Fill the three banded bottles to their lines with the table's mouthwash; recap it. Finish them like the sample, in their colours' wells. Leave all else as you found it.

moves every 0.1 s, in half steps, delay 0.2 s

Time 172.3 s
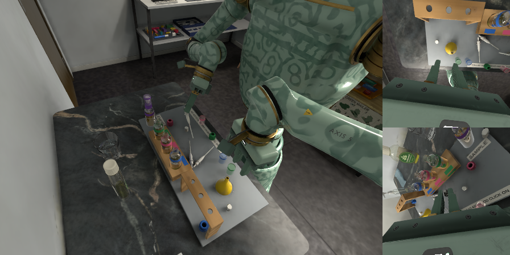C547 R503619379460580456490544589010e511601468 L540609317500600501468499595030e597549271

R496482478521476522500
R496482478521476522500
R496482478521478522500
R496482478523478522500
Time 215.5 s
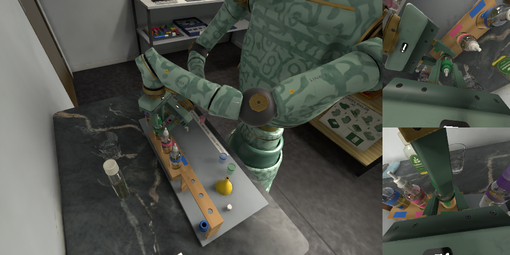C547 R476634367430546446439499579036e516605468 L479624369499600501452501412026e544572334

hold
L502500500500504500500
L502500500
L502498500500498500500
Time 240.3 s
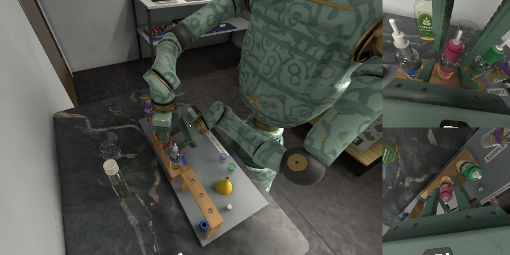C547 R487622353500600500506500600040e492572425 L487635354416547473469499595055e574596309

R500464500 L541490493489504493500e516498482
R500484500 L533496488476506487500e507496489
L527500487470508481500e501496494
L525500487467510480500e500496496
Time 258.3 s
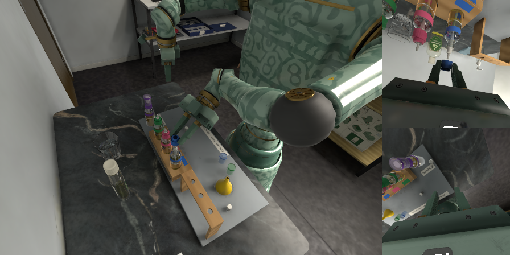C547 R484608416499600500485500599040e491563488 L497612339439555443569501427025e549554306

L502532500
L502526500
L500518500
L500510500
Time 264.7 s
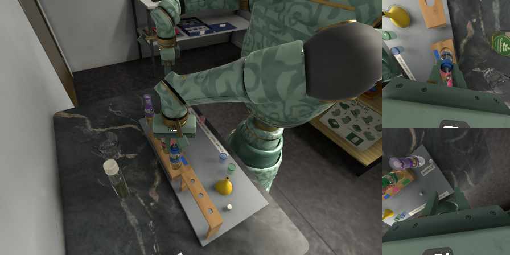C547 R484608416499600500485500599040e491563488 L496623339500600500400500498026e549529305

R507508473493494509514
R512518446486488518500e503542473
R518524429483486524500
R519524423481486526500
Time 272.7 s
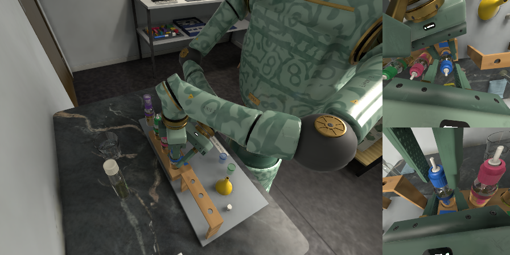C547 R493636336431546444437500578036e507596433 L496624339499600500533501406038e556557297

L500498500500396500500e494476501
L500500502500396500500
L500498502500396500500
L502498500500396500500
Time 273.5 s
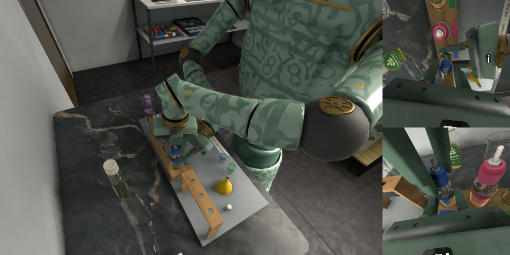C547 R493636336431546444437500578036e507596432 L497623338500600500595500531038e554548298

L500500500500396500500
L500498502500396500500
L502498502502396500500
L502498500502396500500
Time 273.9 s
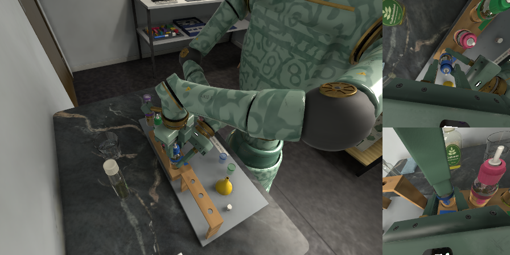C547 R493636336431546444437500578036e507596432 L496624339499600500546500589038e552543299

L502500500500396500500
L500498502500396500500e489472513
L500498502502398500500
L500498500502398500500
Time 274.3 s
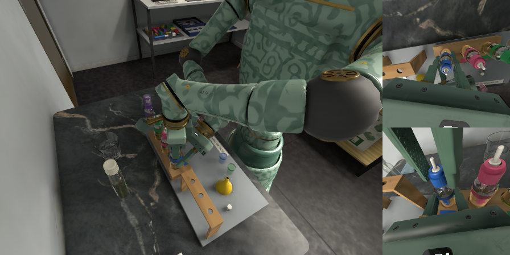C547 R493636336431546444437500578036e507596432 L497624338499600500470500595038e551538300

L500498500500396500500
L500498502500396498500
L500498502502396500500e492470517
L502500502500404500500
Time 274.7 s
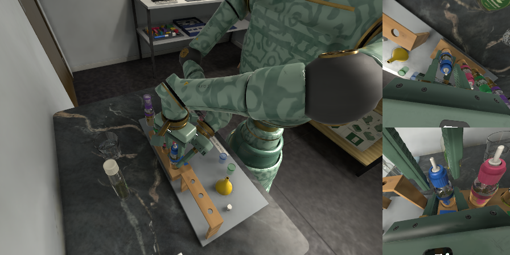C547 R493636336431546444437500578036e507596432 L496623338500600500412499547038e550533303

L502498500500440500500
L500498500500484500480
L500500500500538500500
L502500500500582500500
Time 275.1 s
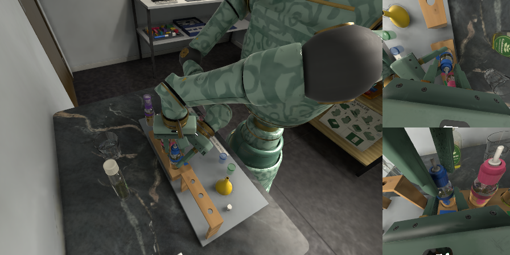C547 R493636336431546444437500578036e507596432 L496623339500600501400500494038e549529306

L502500500500602500500
L500500500500606500500
L500500500500604502492
L500500500500604502500
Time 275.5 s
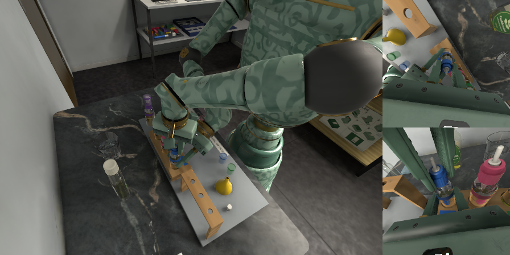C547 R493636336431546444437500578036e507596433 L497623339500600501414500550025e550535302

L500500500498604502500e505520491
L500500500498604502500
L500500500500604502500
L500500500500604502500
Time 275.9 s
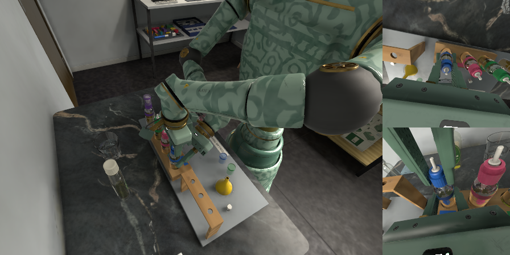C547 R493636336431546444437500578036e507596433 L497624338500600501474499596025e552540300

L500502500498604502500
L500502502498604502500
L498500502500604502500
L500502502500604502500e504516498
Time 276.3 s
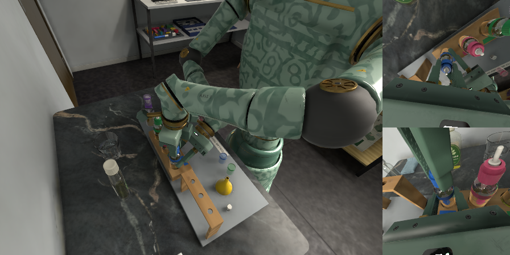C547 R493636336431546444437500578036e507596433 L497624338500600500549499587025e553545298

L500502502500604502500
L500500502500604502500
L500502502502602502500
L500502502502604502500
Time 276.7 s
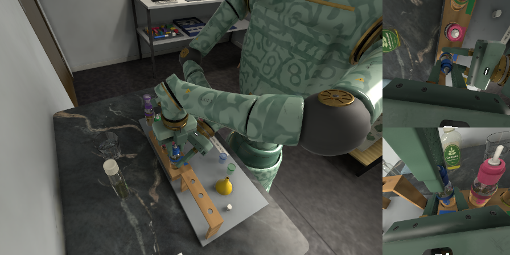C547 R493636336431546444437500578036e507596432 L497624338500600500596500528025e554549298

L500502502502604502500
L500502504500596502500
L502502502502560502500
L502500502502522502500
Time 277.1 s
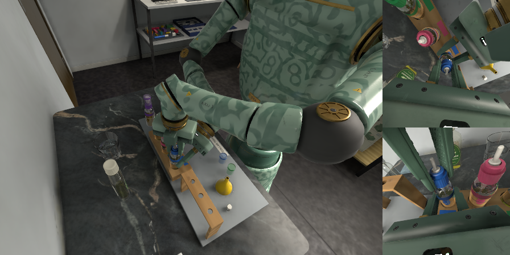C547 R493636336431546445437499578036e507596432 L496624338500600500589500454025e555554298

L502500502502504500500
hold
hold
hold
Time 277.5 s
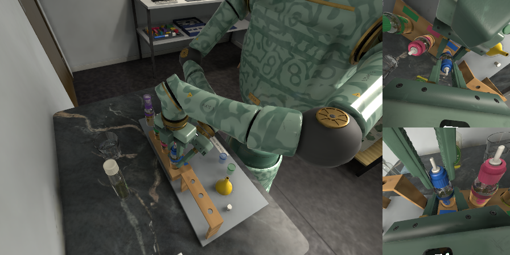C547 R493636336431546445437499578036e507596432 L496624338500600500579500438025e555554298

hold
hold
L502502502502542502500
L502502502502586500500
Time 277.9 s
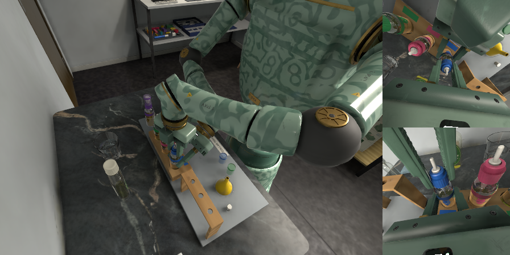C547 R493636336431546445437499578036e507596432 L496624338500600500579500438025e555554298

L502502502502604500500
L502502502502604500500e504514500
L502502502502604500500
L502502500500600500500
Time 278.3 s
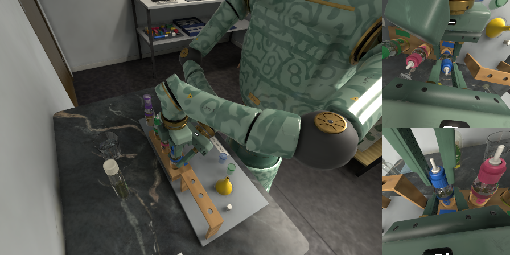C547 R494636336431547445437499578036e507596432 L496624338500600500530500405025e556557298

L502502500500566500500
L502502500500528500500
R502498500500498500500
hold
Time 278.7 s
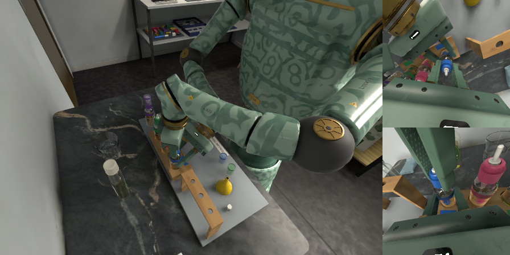C547 R493636336430547445438500579036e507596432 L496624339500600501476500403026e556560298

hold
hold
hold
hold
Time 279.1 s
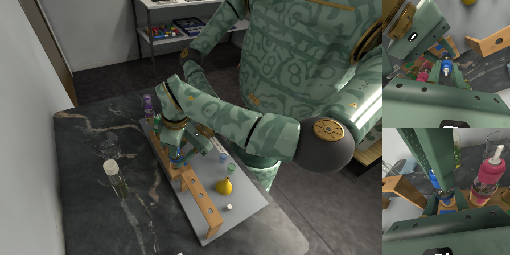C547 R493636336430547445438500579036e507596432 L496624339500600500475500403026e556560298

L502502500500546500500
L502502500500582500500
L500502500500564500500
R502498500
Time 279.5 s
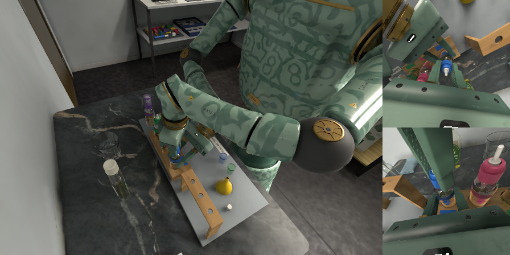C547 R493636336430547446439500579036e508596432 L497624339500600500456500410026e557561298

hold
hold
L502502500
hold
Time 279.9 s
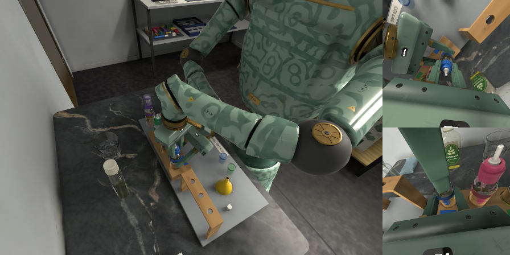C547 R493636336430547446439500579036e507596432 L496624339500600501440500420026e557562298

hold
hold
hold
hold
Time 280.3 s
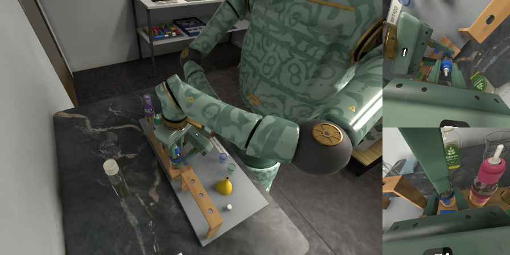C547 R493636336430547446438500579036e507596432 L496624339500600501440500420026e557562298

hold
hold
hold
hold
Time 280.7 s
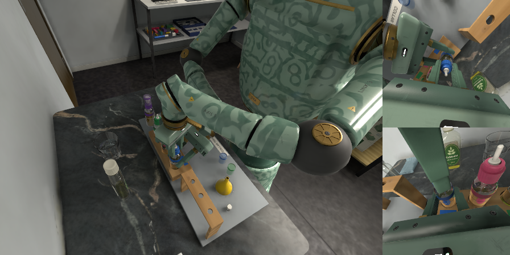C547 R493636336430547446438500579036e507596432 L496624339500600501440500420026e557562298

hold
hold
hold
hold
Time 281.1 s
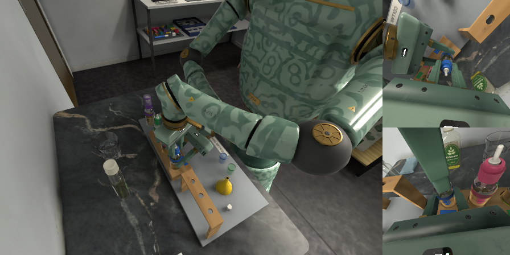C547 R493636336430547445438500579036e507596432 L496624339500600501440500420026e557562298

hold
hold
hold
hold
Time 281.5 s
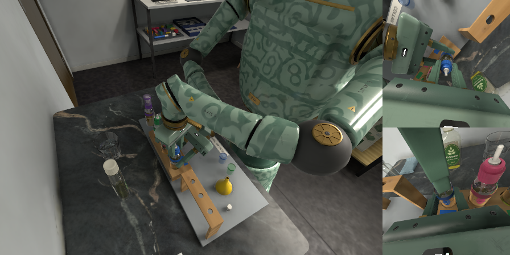C547 R493636336430547445438500579036e507596432 L496624339500600501440500420026e557562298

hold
hold
hold
hold
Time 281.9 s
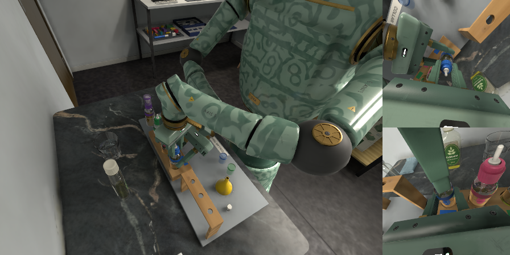C547 R493636336430547445438500579036e507596432 L496624339500600501440500420026e557562298

hold
hold
hold
hold
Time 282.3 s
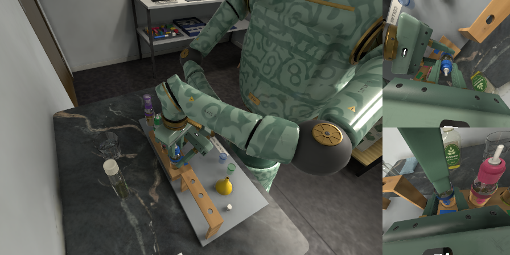C547 R493636336430547445438500579036e507596432 L496624339500600501440500420026e557562298

hold
hold
hold
hold
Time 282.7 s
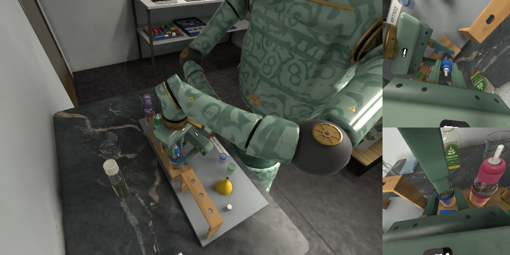C547 R493636336430547445438500579036e507596432 L496624339500600501440500420026e557562298

hold
hold
hold
hold
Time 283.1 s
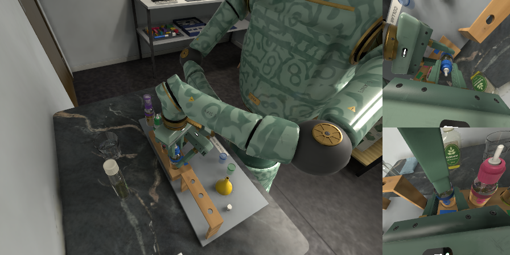C547 R493636336430547445438500579036e507596432 L496624339500600501440500420026e557562298

hold
hold
hold
hold
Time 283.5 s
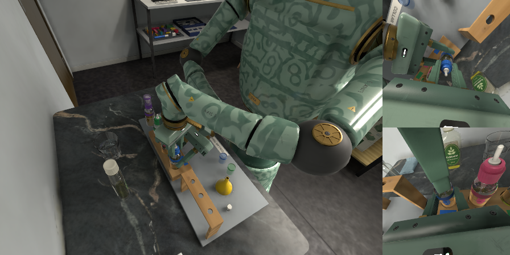C547 R493636336430547445438500579036e507596432 L496624339500600501440500420026e557562298

hold
hold
hold
hold
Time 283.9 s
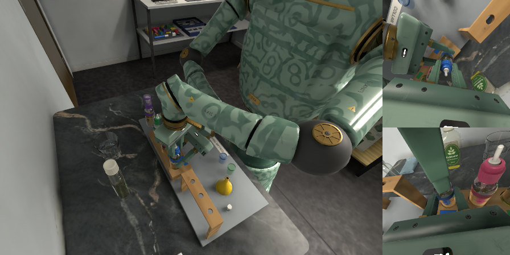C547 R493636336430547445438500579036e507596432 L496624339500600501440500420026e557562298

hold
hold
hold
hold
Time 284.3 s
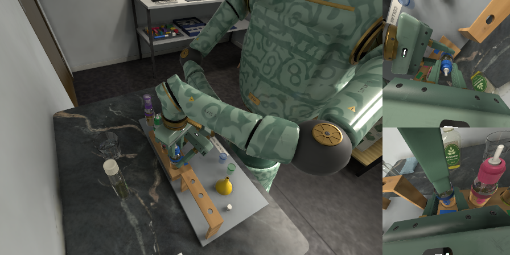C547 R493636336430547445438500579036e507596432 L496624339500600501440500420026e557562298

hold
hold
hold
hold
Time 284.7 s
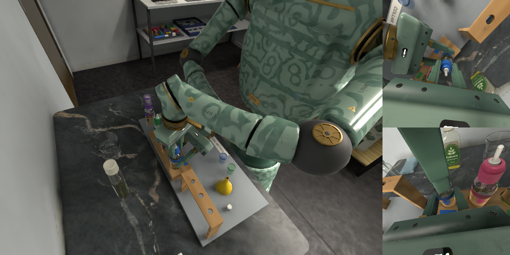C547 R493636336430547445438500579036e507596432 L496624339500600501439500420026e557562298

hold
hold
hold
hold
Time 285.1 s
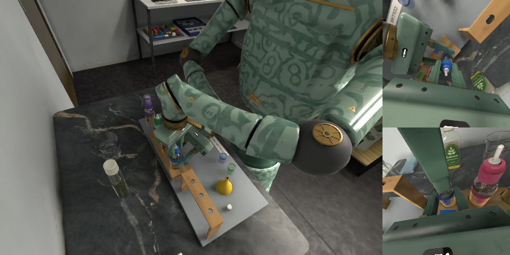C547 R493636336430547445438500579036e507596432 L496624339500600501439500420026e557562298

hold
hold
hold
hold
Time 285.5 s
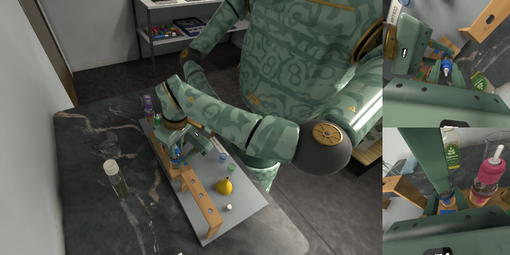C547 R493636336430547445438500579036e507596432 L496624339500600501439500420026e557562298

hold
hold
hold
hold
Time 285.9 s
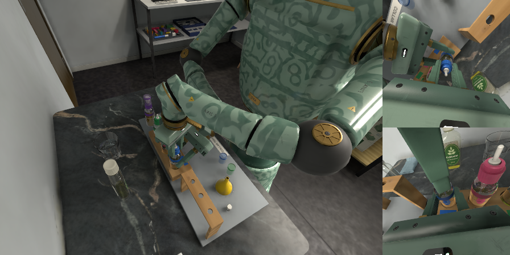C547 R493636336430547445438500579036e507596432 L496624339500600501439500420026e557562298

hold
hold
hold
hold
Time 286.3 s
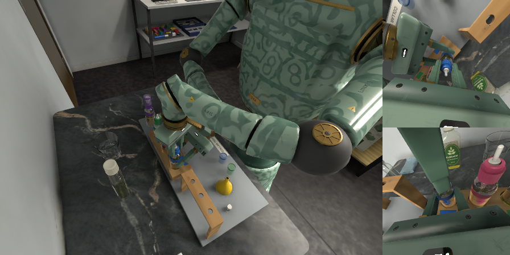C547 R493636336430547445438500579036e507596432 L496624339500600501439500420026e557562298

hold
hold
hold
hold
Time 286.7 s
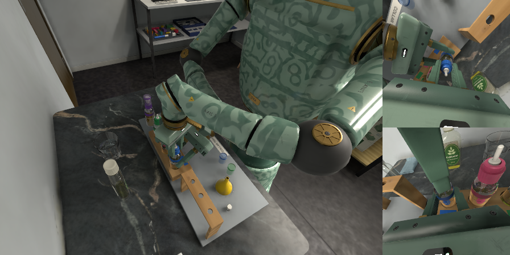C547 R493636336431547445438500579036e507596432 L496624339500600501439500420026e557562298

hold
hold
hold
hold
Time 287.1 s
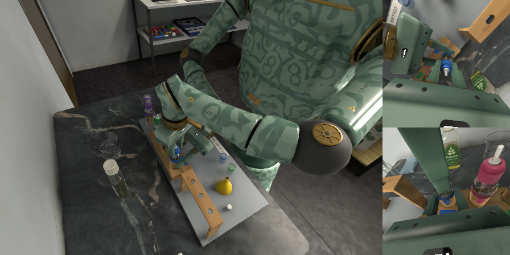C547 R493636336431547445438500579036e507596432 L496624339500600501439500420026e557562298

hold
hold
hold
hold
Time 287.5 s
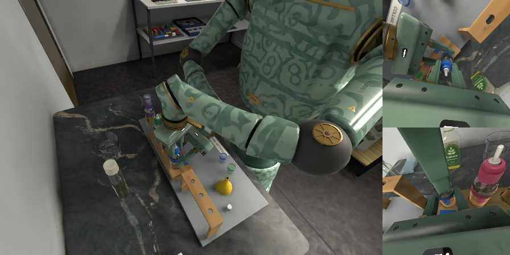C547 R493636336431547445438500579036e507596432 L496624339500600501439500420026e557562298

hold
hold
hold
hold
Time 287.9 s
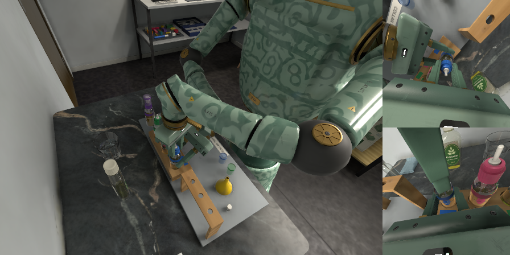C547 R493636336431547445438500579036e507596432 L496624339500600501439500420026e557562298

hold
hold
hold
R500498500500498500518 L502502500500502500514
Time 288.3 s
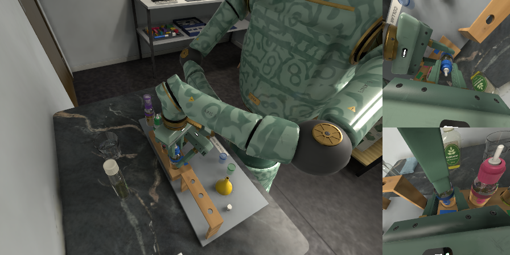C547 R493636336431547445438500579036e507596432 L496624339500600501439500420026e557562298

hold
hold
hold
R509496507 L500490500500494500500
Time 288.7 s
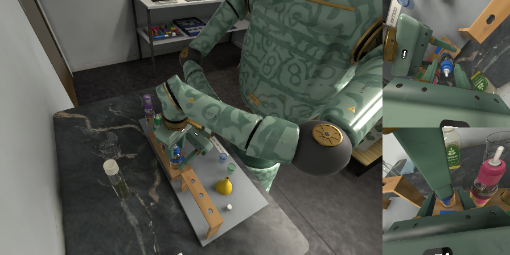C547 R493636336431547445438500578054e507596432 L497624339500600501439500421040e557562298

R524484519 L500472500500482500500
R534476534 L500456500500472500500
R531480545502500498500e500510534 L500450502500468500500
R524492550507500491500e496506537 L500458502500456500500
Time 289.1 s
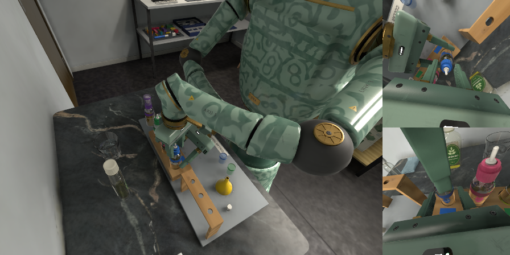C547 R497634338431547445437500578054e508598436 L496621338500600501446501416040e557558297

R514504549516500482500e494502533 L500478500500428500500
R507510545521502475480e491500527 L500494500500404498500
R505512544523502473500e491496523 L500498500500394498500
R505512544523500473500 L500498500500392500500
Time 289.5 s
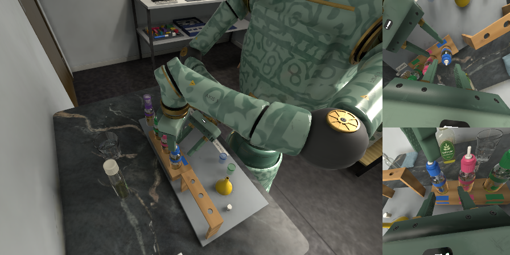C547 R501633349436557448437500578054e506598443 L496614339500600501487501401040e556552296

R503512544523500473500 L500498502500390500500
R503514544523500473500 L502500502500392500500
R503514544523500473500 L500498500500392500500e496470500
R503512544523500471500 L500498500500392500500
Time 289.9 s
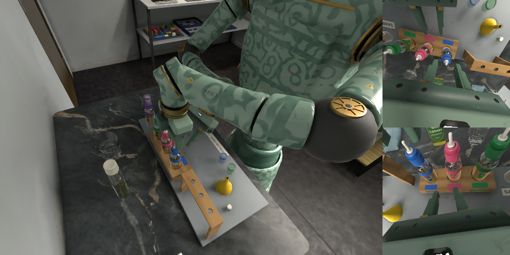C547 R502635358450577460437500578034e504597448 L496614339500600501563500422040e555547296

R503510544521502471500 L500498500500392500500
R503510544521500473500e483482512 L502500502500392500500
R503512544523500473500 L502498502500392500500
R503510544523500473500 L500498500500392500500
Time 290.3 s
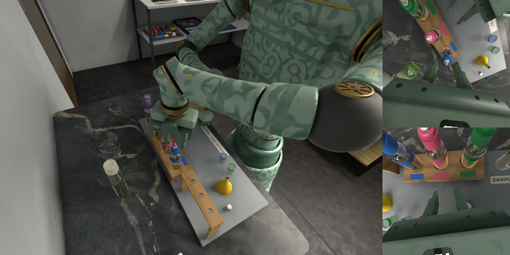C547 R503638367467591473438501578034e502595452 L496614338500600500600500491040e554541297

R503510546523500473500 L500498500502392500500
R503508544523500473500 L509500495502406500494e502472500
R505508544523500473500 L532504478500442500500
R504506536520500478500 L554508460500472500500
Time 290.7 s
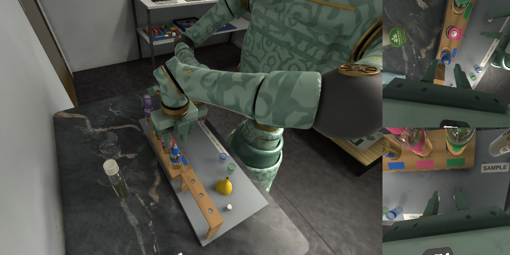C547 R503641377487598489437500578034e498591454 L497614338500600501576500565039e554535298

R504502518 L572512443500480498500
L583514436500478498500
L587512436500478500500
L587512436500478500500
